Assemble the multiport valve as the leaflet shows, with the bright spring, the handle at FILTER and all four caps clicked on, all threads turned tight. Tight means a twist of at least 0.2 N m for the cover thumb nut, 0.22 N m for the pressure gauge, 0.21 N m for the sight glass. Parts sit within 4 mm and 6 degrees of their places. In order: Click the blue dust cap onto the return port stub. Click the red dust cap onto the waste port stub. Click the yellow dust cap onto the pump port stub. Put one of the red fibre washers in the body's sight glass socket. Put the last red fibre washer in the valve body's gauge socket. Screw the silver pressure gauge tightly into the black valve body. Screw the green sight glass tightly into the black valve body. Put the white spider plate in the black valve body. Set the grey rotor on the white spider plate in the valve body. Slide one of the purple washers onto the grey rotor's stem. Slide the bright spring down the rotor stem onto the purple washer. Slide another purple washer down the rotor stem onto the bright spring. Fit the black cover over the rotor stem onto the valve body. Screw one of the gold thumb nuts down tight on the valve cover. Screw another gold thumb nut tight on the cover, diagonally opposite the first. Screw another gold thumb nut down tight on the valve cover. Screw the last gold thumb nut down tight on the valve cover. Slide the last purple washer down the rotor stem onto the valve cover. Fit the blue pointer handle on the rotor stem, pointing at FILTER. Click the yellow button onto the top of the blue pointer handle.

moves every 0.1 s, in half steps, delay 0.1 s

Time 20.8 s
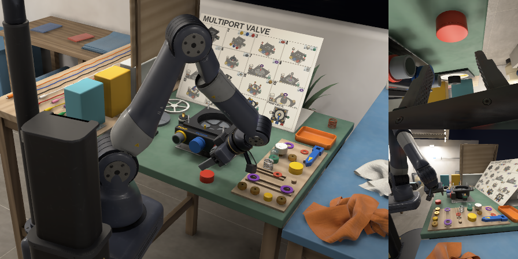C528 R517699573443571541448509415061e501590535

R497512499490504508500
hold
hold
R499516503500500500495
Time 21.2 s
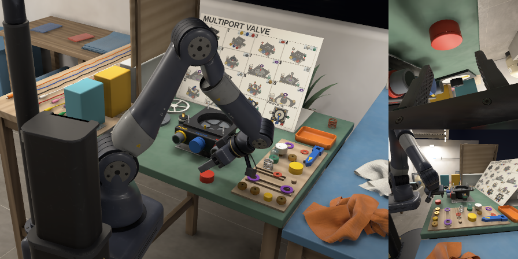C528 R517701572441571538445500416061e504592536

R500532504
R500542504
R499544503
R499536503
